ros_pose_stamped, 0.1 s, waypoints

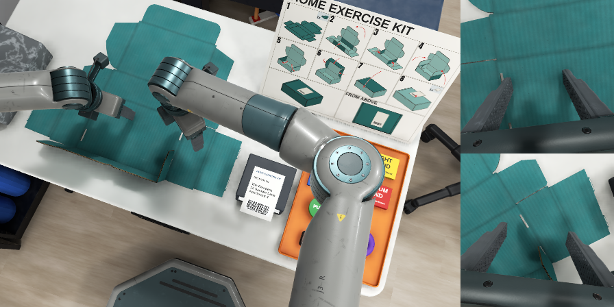R 583 111 842, 0 1 -100, -62 -79 -1, 95. L 592 323 767, 22 0 -98, 0 -100 0, 80. Base. Camera 317 -93 1767, 25 9 -96, 33 -94 0
right_pose: {position: {x: 0.5832, y: 0.1109, z: 0.8418}, orientation: {x: -0.945, y: 0.327, z: 0.002, w: 0.004}}
right_gripper: {position: 0.0947}
left_pose: {position: {x: 0.5916, y: 0.3231, z: 0.7673}, orientation: {x: -0.994, y: -0.001, z: -0.110, w: 0.001}}
left_gripper: {position: 0.0800}
base: {forward: 0.0000, left: 0.0000, turn_left: 0.000}

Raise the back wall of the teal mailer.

right_pose: {position: {x: 0.6116, y: 0.0999, z: 0.8197}, orientation: {x: -0.975, y: 0.222, z: 0.001, w: 0.015}}
right_gripper: {position: 0.0940}
left_pose: {position: {x: 0.5911, y: 0.3236, z: 0.7489}, orientation: {x: -0.992, y: -0.001, z: -0.127, w: -0.002}}
